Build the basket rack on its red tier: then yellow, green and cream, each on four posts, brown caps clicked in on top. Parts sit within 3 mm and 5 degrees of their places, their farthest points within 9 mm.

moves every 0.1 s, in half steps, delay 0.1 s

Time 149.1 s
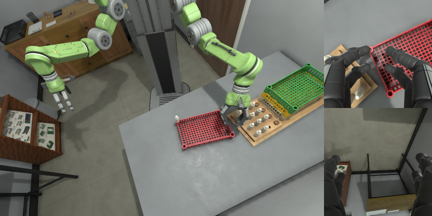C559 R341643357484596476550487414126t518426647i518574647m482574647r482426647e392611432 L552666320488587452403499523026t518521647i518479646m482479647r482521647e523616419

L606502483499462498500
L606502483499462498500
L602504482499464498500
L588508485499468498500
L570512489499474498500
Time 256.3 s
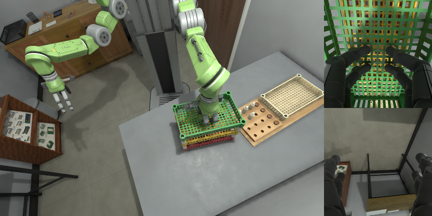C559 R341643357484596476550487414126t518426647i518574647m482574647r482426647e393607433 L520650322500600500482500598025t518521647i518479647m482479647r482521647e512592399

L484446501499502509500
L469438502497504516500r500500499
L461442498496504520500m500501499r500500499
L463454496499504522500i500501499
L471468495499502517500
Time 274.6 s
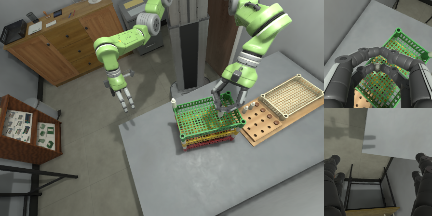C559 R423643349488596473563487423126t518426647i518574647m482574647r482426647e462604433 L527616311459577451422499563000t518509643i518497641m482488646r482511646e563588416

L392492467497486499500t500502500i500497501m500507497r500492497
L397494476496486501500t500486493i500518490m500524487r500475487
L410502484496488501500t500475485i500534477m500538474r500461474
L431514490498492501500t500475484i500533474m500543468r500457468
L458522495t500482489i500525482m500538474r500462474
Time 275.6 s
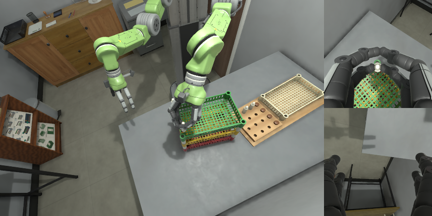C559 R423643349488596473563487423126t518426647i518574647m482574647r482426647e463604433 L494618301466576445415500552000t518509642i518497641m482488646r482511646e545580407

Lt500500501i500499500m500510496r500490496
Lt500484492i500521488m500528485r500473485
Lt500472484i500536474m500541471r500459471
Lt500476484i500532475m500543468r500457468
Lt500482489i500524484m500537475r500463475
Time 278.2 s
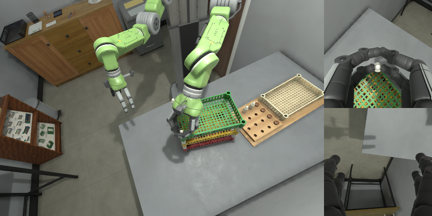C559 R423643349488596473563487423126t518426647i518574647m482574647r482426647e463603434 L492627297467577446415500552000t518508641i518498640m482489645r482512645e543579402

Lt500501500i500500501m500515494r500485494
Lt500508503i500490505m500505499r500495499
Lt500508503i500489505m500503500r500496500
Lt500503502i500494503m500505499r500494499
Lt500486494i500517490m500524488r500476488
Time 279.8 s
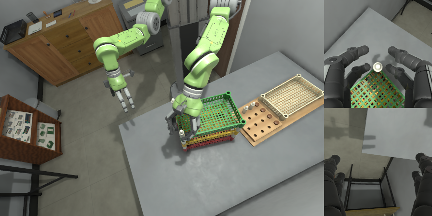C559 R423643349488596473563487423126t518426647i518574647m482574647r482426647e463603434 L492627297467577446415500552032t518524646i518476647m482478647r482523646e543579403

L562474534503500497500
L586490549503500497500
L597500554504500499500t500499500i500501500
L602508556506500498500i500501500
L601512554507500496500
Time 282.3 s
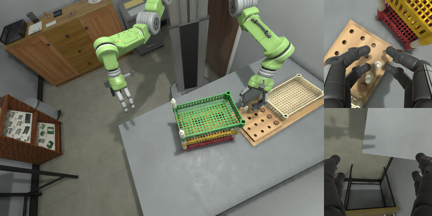C559 R423643349488596473563487423126t518426647i518574647m482574647r482426647e463603434 L574670342474587457414499552026t518521646i518479647m482479647r482521646e575607444

hold
hold
hold
L499516503t500497500i500504500m500504500r500497500
L499532503t500496500i500505500m500506500r500496500
L499536503t500496500i500505500r500496500
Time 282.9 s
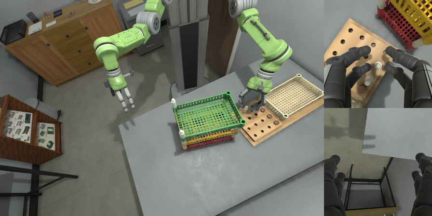C559 R423643349488596473563487423126t518426647i518574647m482574647r482426647e463603434 L574673342474587457414500552022t518519646i518481647m482481647r482520646e575608444

L501526502t500496500i500505500m500506500r500496500
L499514503t500496500i500505500r500496500
L501504502t500496500r500496500
Lt500497499i500506498m500506498r500495499
Lt500489495i500517492m500519491r500483492
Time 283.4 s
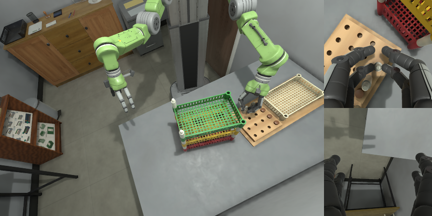C559 R423643349488596473563487423126t518426647i518574647m482574647r482426647e463603434 L574678342474587457414500552009t518513646i518487647m482487647r482514646e575610443

Lt500482491i500527485m500529484r500472485
L501496502m500528484r500472485
L501480502t500493496i500511494m500520490r500481491
L499460503t500501500i500501500m500510496r500491497
L497438503t500506502i500493503m500503499r500498500
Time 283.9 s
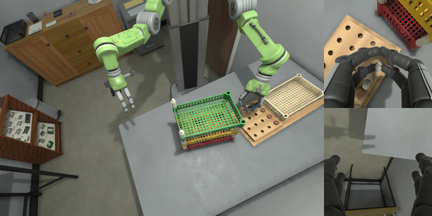C559 R423643349488596473563487423126t518426647i518574647m482574647r482426647e463603434 L574675342474586457414500552000t518508644i518497643m482490646r482513646e575609444

L492422503r500497499
L484406501t500501500i500499500m500508497r500493497
L472396503t500491496i500512494m500519492r500482492e492474503
Re499498498 L463392504t500483491i500523486m500529484r500472485e491488499
L457392504t500482490i500524485m500532480r500468481
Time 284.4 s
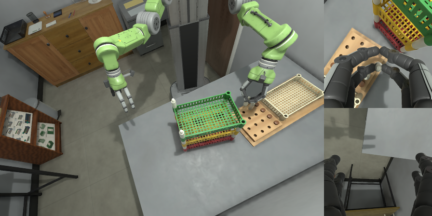C559 R423643349488596473563487423126t518426647i518574647m482574647r482426647e463603434 L570653342474586457414500552000t518508644i518496642m482490646r482513646e574603446

L451396506t500490495i500514492m500524486r500475487
L449396505t500497499i500504498m500515493r500484493
L443402507t500504501i500494502m500505498r500494498
L439410506t500506502i500492503m500503499r500497499
L439428506
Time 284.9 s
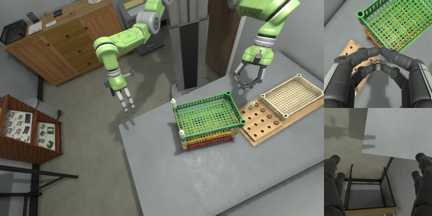C559 R423643349488596473563487423126t518426647i518574647m482574647r482426647e463603434 L557628343474586457414500551000t518510644i518494643m482489646r482513646e571596444

L442448505t500494497i500509496m500517492r500484493
L460480505t500481490i500526484m500531481r500469482
L476504504t500473483i500536473m500542468r500457470
Lt500480488i500527480m500539473r500461474
L499504503t500487493i500519489m500532481r500468482
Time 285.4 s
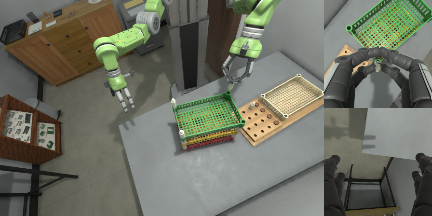C559 R423643349488596473563487423126t518426647i518574647m482574647r482426647e463603434 L545620344474587457414500552000t518507642i518498641m482490645r482513645e568594442

Lt500493497i500510495m500523488r500476489
Lt500500499i500501500m500514494r500486495
Lt500507502i500492504m500504499r500496499
Lt500508502i500490504m500503499r500497499
Lt500505502i500492503
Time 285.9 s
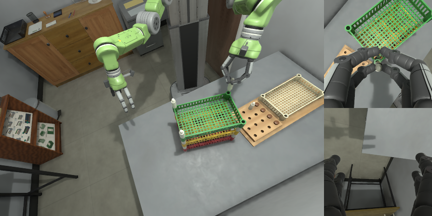C559 R423643349488596473563487423126t518426647i518574647m482574647r482426647e463603434 L545621344474587457414500552002t518512644i518494643m482489646r482514646e568595442

Lt500489495i500514492m500522489r500478490
Lt500475487i500532479m500537476r500463477
Lt500473483i500536473m500542468r500457469
Lt500481488i500526481m500539472r500461473
Re499498498 L500508500t500488493i500518489m500532480r500468481e500512494
L498520494t500494497i500509495m500523487r500476488
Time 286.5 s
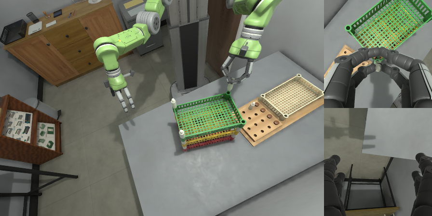C559 R423643349488596473563487423126t518426647i518574647m482574647r482426647e463603434 L545621344474587457414500552000t518507641i518498640m482490646r482513646e568595442

L498526494t500501500i500500501m500514493r500486494
L501522497t500508503i500490504m500504498r500496498
L501524502t500508503i500489504m500503499r500497499
L501526504t500503502i500496502m500507498r500493498
L501532504t500486494i500519490m500525487r500475488
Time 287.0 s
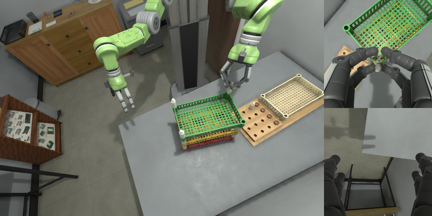C559 R423643349488596473563487423126t518426647i518574647m482574647r482426647e463602434 L545625342474586457414500552008t518514644i518490644m482489646r482514646e568598442

L503536501502500499500t500473485i500535476m500539474r500461475
L503532501t500474484i500534475m500542469r500457470
Lt500482489i500524484m500537475r500463476
L501516502t500489493i500515491m500530482r500470483
L503508501t500495497i500507497m500522489r500478490
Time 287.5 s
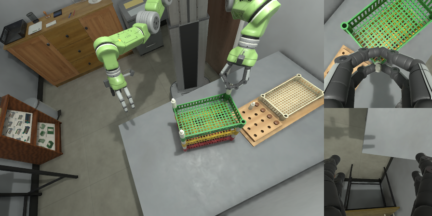C559 R423643350488596473563487423126t518426647i518574647m482574647r482426647e463602433 L545628342474586457414500552000t518507642i518498640m482490645r482513645e568599442

L503506501t500502500i500498501m500513495r500488495
Lt500508503i500488505m500503500r500497500
L501506504t500508503
Lt500502501i500496502m500507498r500493498
Lt500485494i500520490m500525487r500475488
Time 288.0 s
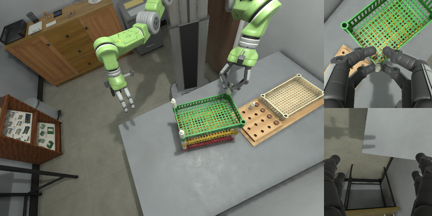C559 R423643349488596473563487423126t518426647i518574647m482574647r482426647e463602434 L545628342474587457414500552009t518515644i518489644m482489646r482514646e568599442

Lt500473485i500536476m500539473r500461474
Lt500474484i500534474m500542468r500457469
Lt500483490i500523484m500537475r500463477
Lt500489494i500515491m500529483r500471484
Lt500496497i500506497m500521489r500479490
Lt500503501i500497502m500512495r500489496
L501506504t500505502i500494503m500509497r500491497
L501504504t500508503i500489504m500502499r500497499
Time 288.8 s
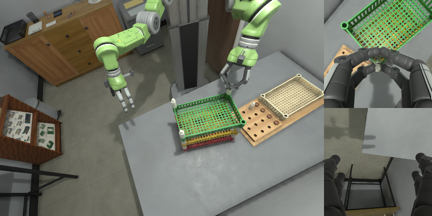C559 R423643349488596473563487423126t518426647i518574647m482574647r482426647e463602434 L545628342474587457414500552000t518509642i518497641m482490646r482513645e568599442

L501502504t500511503i500484505m500494501r500504501
Lt500511503i500484504m500490501r500508501
Li500490502m500490501r500508501
Lt500502500
L503490501i500499500m500498500r500502500
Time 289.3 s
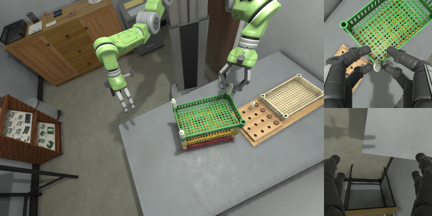C559 R423643349488596473563487423126t518426647i518574647m482574647r482426647e463602434 L545628342474587458414500552029t518523647i518478647m482481647r482519647e568599442

L503472503t500499500
L518462504500504500500i500501500
L554470509500510500500
L582496512500516500500t500499500
L593534513500518500500
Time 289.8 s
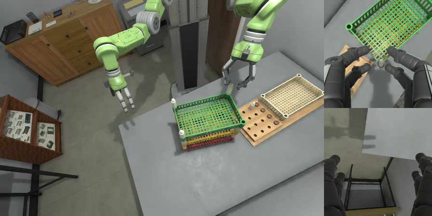C559 R422643349488596473563487423126t518426647i518574647m482574647r482426647e463602434 L549623343473587458416500554029t518523647i518478647m482479647r482521647e569596441

L587564513500518500500t500499500i500501500
L575584510500514500500t500499500
L563594510500512500500
L554598509500510500500
L549600509500510500500
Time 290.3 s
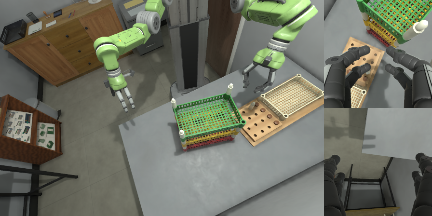C559 R423643349488596473563487423126t518426647i518574647m482574647r482426647e463602434 L570639346467587463425499566026t518521646i518479647m482479647r482521647e576602443

L547602507499508498500
L543596509499508498500
L534584507499506498500
L525568506
L514548504497502499500
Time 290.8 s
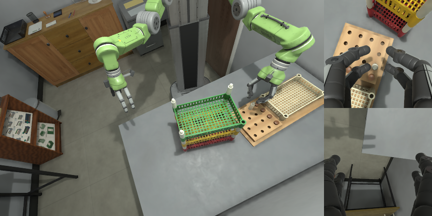C559 R423643349488596473563487423126t518426647i518574647m482574647r482426647e463602434 L581664347464587466430499572026t518521646i518479647m482479647r482521647e579609442

L506530504
Le501542497
L501502502500500500500
hold
hold
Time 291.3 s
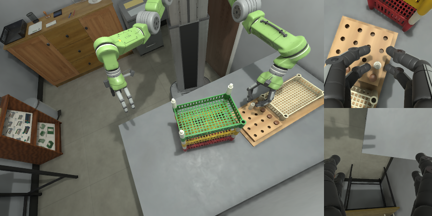C559 R423643349488596473563487423126t518426647i518574647m482574647r482426647e463602434 L583671347464587465431500572026t518521646i518479647m482479647r482521647e580612442

Re500488500 L501514502t500496500i500505500m500505500r500495500e501490496
L501530502t500495500e502496495
Re500494500 L501534502t500495500i500506500m500506500r500495500e501504496
L501530502t500495500i500506500m500506500r500495500
L500512500t500495500r500495500
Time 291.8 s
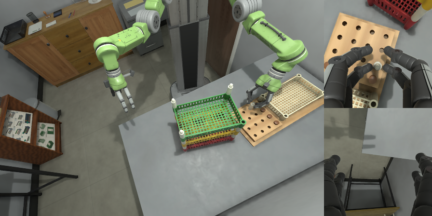C559 R423644349488596473563487423126t518426647i518574647m482574647r482426647e463601434 L583676347464587466431500572017t518516646i518483647m482484647r482517647e580612441

Lt500492497i500512495m500512495r500487495
Lt500483492i500526487m500526487r500474487
Lt500501501i500499501m500501500r500499500
hold
L501496502
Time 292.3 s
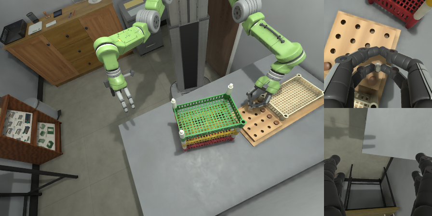C559 R423643349488596473563487423126t518426647i518574647m482574647r482426647e463601434 L583678347464587466431500572000t518508644i518495644m482488646r482512646e580612441

L501480502r500498500
L501460502
L494440494r500497500
L487426486m500502499
L476414472r500497499
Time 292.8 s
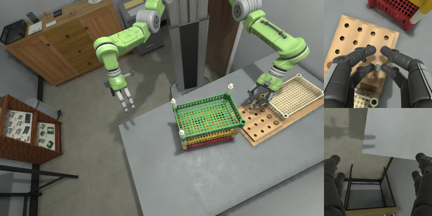C559 R423643349488596473563487423126t518426647i518574647m482574647r482426647e463601434 L582671347464587465431500572007t518512647i518489647m482487647r482513647e580610441

L467406460m500503499r500497499
L460402452r500496498
L457404449
L457406447m500504499
L454410446
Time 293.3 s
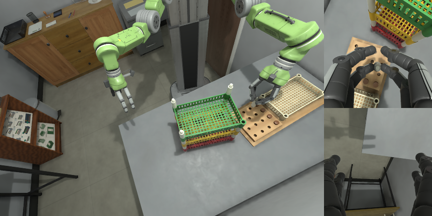C559 R423643349488596473563487423126t518426647i518574647m482574647r482426647e463601434 L574648336464587465431500572007t518512647i518489647m482487647r482512647e579601433

L453412444500500500500
L451418443m500505499
L447424438m500505498
L446432436r500496498
L450446441m500505498
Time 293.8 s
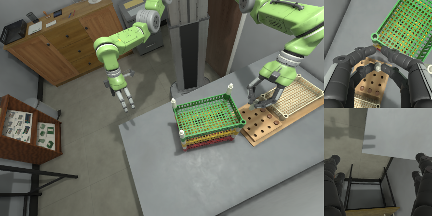C559 R423643349488596473563487423126t518426647i518574647m482574647r482426647e463601434 L563628323464587466431500572007t518512647i518489647m482487647r482513647e576587418

L457464449m500505498
L471490465
L483506482r500495499
L494510496
Lm500505498
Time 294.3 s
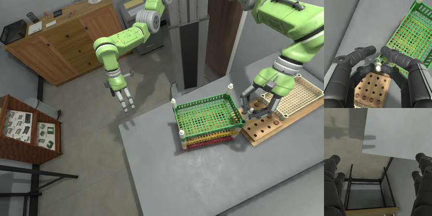C559 R422643349488596473563487423126t518426647i518574647m482574647r482426647e463601434 L552620309464587466431499572007t518512647i518489647m482488647r482513647e572579407

Lm500506498r500494498
hold
L501500502
L497510499
L495522498
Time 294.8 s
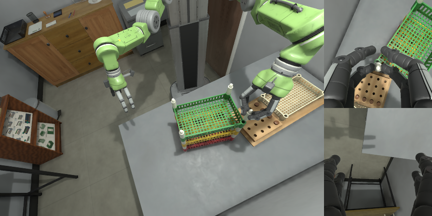C559 R423643349488596473563487423126t518426647i518574647m482574647r482426647e463601434 L552621309464587466431500572007t518512647i518489647m482488647r482513647e572580407

L497526499r500493498
L500526500
L501524502r500493497
L501532504
L501538504
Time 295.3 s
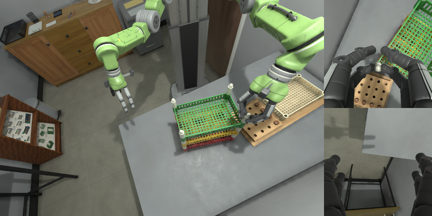C559 R423643350488596473563487423126t518426647i518574647m482574647r482426647e463601434 L551626308464586465431500572007t518512647i518489647m482488647r482512646e572581406

L503540503m500507498
L503534503
L501526504
L501516504r500493499
L501506504
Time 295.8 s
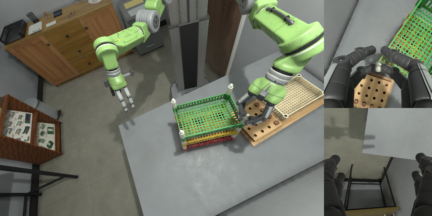C559 R422643350488596473563487423126t518426647i518574647m482574647r482426647e463601434 L551628307464586465431501572007t518512647i518489647m482488646r482512646e572583406

L501504504
hold
hold
hold
L501504504t500506500i500494500m500501499r500498499
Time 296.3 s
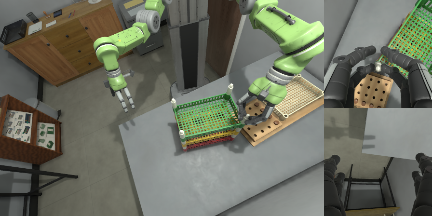C559 R423643349488596473563487423126t518426647i518574647m482574647r482426647e463601434 L551628308464587465431500572007t518512647i518489647m482488647r482512647e572582406

L501502504t500509500i500490500m500496499r500504499
Lt500508500m500494499r500505499
L503500501i500495500m500494499r500506499
Lm500494500r500506500
L501494504m500496501r500504501
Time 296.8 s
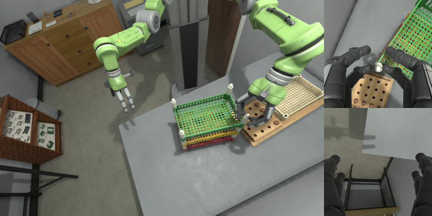C559 R423643349488596473563487423126t518426647i518574647m482574647r482426647e463601434 L551628307464587466431500572025t518521647i518480647m482483645r482517645e572583406

L503480508
L511468513
L534482531502504499500
L558510552503506497500
L574532563503508497500
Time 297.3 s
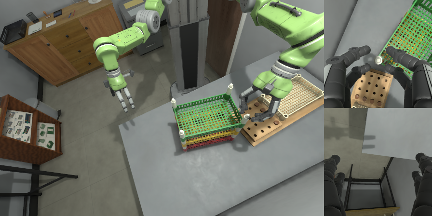C559 R422643349488596473563487423126t518426647i518574647m482574647r482426647e463601434 L555625311464587467432500573026t518521647i518479647m482479646r482521646e573581408

L578544568503508497500
L578550568503508497500
L576552567503508497500
L576554567503508497500
L573554566503508497500
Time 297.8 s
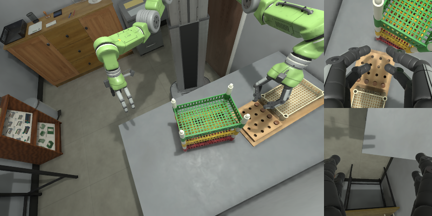C559 R423643349488596473563487423126t518426647i518574647m482574647r482426647e463601434 L574636328464589471437500578026t518521647i518479647m482479646r482521646e580590420

L573552566504508494500
L575550565502508495500
L576552567503508497500
L573552566503508497500
L573552566504508494500
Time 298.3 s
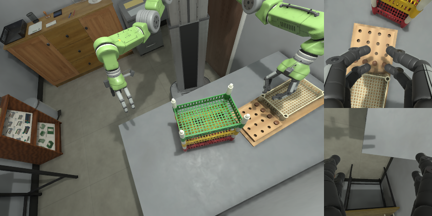C559 R423643349488596473563487423126t518426647i518574647m482574647r482426647e463601434 L593650345465590475443501582026t518521647i518479647m482479646r482521646e585597431

L573552566504508494500
L575552565502506495500
L573552566503506497500
L573552566502508495500
L573552566504508494500
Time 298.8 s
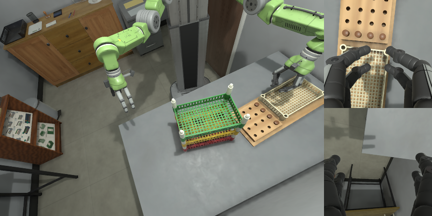C559 R423643349488596473563487423126t518426647i518574647m482574647r482426647e463601434 L612664361467592480448500585026t518521647i518479647m482479646r482521646e590602438

L573552564504508494500
L569550561503506497500
L558548552503506497500
L544544542
L528534526501502496500
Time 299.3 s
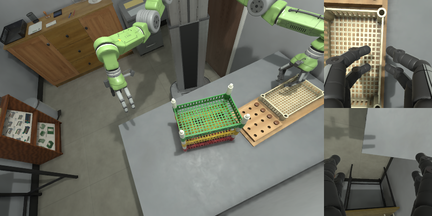C559 R423643349488596473563487423126t518426647i518574647m482574647r482426647e463601434 L629677376468593484454499589026t518521647i518479647m482479646r482521646e596606441

L516526516
L507512508499502498500
hold
hold
hold
hold
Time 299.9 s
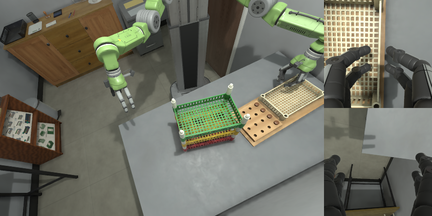C559 R423643349488596473563487423126t518426647i518574647m482574647r482426647e463601434 L632682379469594485455500589026t518521647i518479647m482479646r482521646e598608442

hold
L498498501
hold
L498500501
L498500501
hold
L499500503t500497500i500503500m500502500r500498500
L495512504t500495500i500505500m500504500r500495500
L491526503t500495500i500505500m500504500
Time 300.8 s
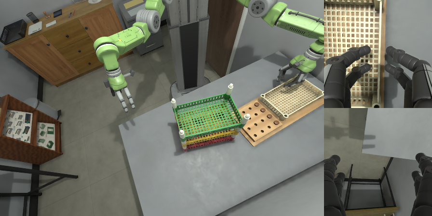C559 R423643349488596473563487423126t518426647i518574647m482574647r482426647e463601434 L632682379469594485455500589024t518520647i518480647m482479646r482520646e597608442

L491538503t500495500i500506500m500505500r500495500
L497540503t500495500i500506500m500505500r500495500
L499534503t500495500i500506500m500505500r500495500
L501522502499500498500t500495500i500506500m500505500r500495500
L499512503t500495500i500506500m500505500r500495500
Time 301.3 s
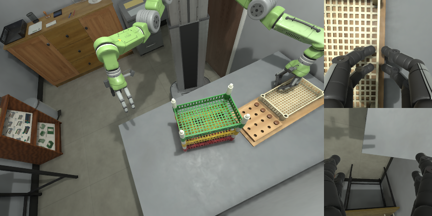C559 R423643349488596473563487423126t518426647i518574647m482574647r482426647e463601434 L631690379469594485455500589008t518512647i518488647m482486646r482513647e598611442

Lt500495500i500506500m500505500r500495500
Lt500499500i500501500m500505500r500495500
Li500501499m500505500r500499500
Lt500492497i500512495m500509496r500491496
Lt500479489i500530483m500526485r500473484
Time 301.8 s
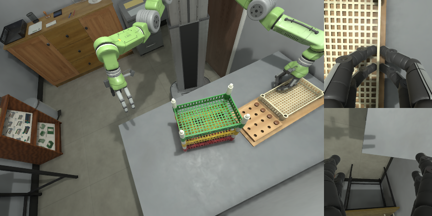C559 R423643349488596473563487423126t518426647i518574647m482574647r482426647e463601434 L631692379470594484455500589001t518509647i518491647m482492647r482509647e597612442

Lt500469480i500542469m500539471r500460470
L501496502t500467476i500545463m500542466r500457465
L499486503497498497500
L499472503492496496500t500468478m500541467r500459467
L496458501492498496500
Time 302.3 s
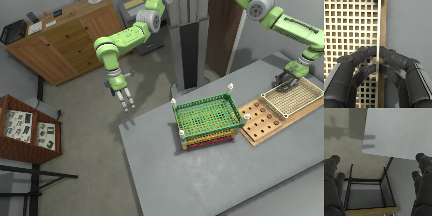C559 R423643349488596473563487423126t518426647i518574647m482574647r482426647e463601434 L631691379471594483454502589000t518506646i518493647m482493646r482506646e597612442

L496442499i500545464
L485420493
L473402484
L458396476500502500500
L447398469500504500500
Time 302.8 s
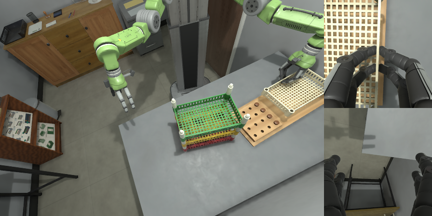C559 R423643349488596473563487423126t518426647i518574647m482574647r482426647e463601434 L627672377472594480454505588000t518506646i518493647m482493646r482506645e592607446

L437404464499506503500
L432408462499506503500
L430410461501506502500
L429410459501506502500
L429412459501506502500
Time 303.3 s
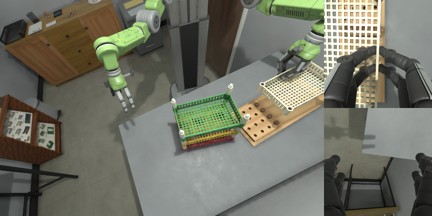C559 R423643349488596473563487423126t518426647i518574647m482574647r482426647e463601434 L611648367472594481457505590000t518506646i518493647m482493646r482506645e587598444

L427414459501506502500
L424414458498506501500
L421418461498506501500
L418422463500506500500
L414428464501506502500
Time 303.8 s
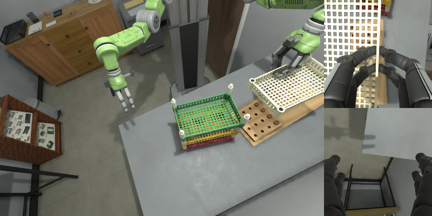C559 R423643349488596473563487423126t518426647i518574647m482574647r482426647e463601434 L594629357471594482461505592000t518506646i518493647m482493646r482506645e583589438

L408434466499506503500
L402442468498508501500
L397452470500508500500
L394458473500508500500
L390470476499508503500
